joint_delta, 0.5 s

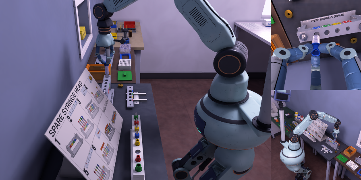R joints 29 31 82 4 60 -78, 485 -269 1000, 0 0 -100, 68 73 0, 13, tips 0 -15 146, 13 7 146, -12 7 146. Torso joints 273. Base. Camera 401 823 1452, -5 -87 -49, -100 5 1

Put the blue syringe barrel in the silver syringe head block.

R492531498496476509487t500508496i490494495m511495495 B500500500
